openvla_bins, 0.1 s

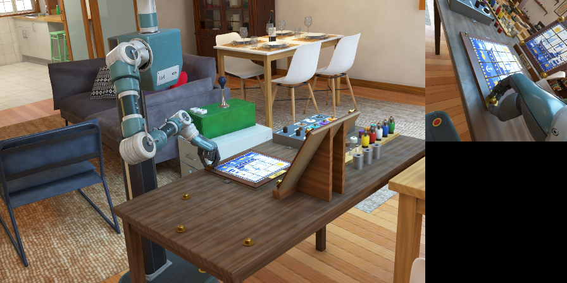R -14 93 2039, 7 94 34, 99 -3 -13, 15, tips 16 31 124, 25 61 125, 6 60 126, -10 43 56, -22 42 51. Base. Camera 1605, -7 -94 -34

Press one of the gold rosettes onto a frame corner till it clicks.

127 126 127 128 128 128 87 128 128 128 127 129 128 128 129 127 128 128 128 128 128 128 128 128 128
